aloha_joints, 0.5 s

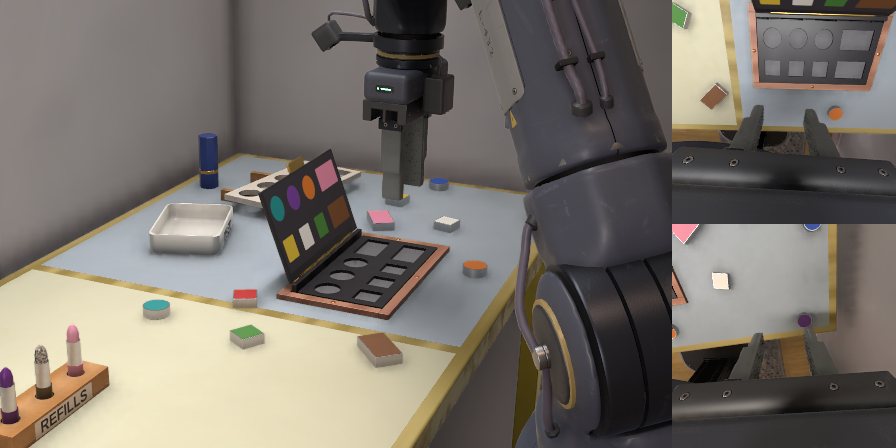R joints 10 13 -22 92 -13 66 -31, 394 -455 934, 0 0 -100, 8 -100 0, 43. L joints -50 45 -3 81 -12 70 57, 393 -123 934, 0 0 -100, 8 -100 0, 44. Torso joints 420. Camera -68 796 1259, 48 -81 -34, -86 -51 2
[-0.865, 0.792, -0.051, 1.405, -0.211, 1.217, 1.001, 0.40, 0.169, 0.232, -0.386, 1.602, -0.235, 1.149, -0.535, 0.39, 0.420]

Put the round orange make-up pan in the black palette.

[-0.990, 1.051, -0.039, 1.262, -0.177, 1.126, 1.190, 0.40, 0.331, 0.345, -0.407, 1.679, -0.162, 0.921, -0.739, 0.39, 0.420]
